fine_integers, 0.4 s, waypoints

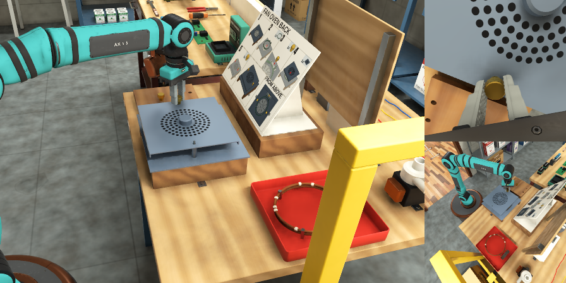R 744 -46 984, 0 0 -100, -98 -19 0, 23. Camera 26 -944 1649, 57 58 -59, 73 -68 3
74385,-4646,98433,24187,-20039,21,2340

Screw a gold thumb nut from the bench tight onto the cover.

74413,-4655,98400,10492,-29589,5,45
